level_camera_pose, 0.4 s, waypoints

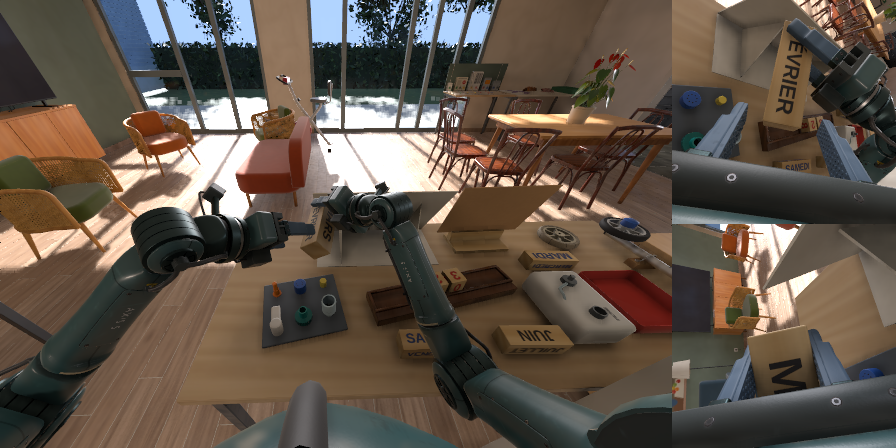R -31 319 474, -62 44 65, 60 80 4, 48. L -84 288 335, 53 54 65, 80 -58 -18, 73. Base. Camera 584, 0 61 79, 100 0 0
R492580368438544565560580504048 L479572334553554565580442482073 B500500500

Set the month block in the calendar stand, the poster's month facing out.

R492580368437544565560580504038 L489582344555554564579441482073
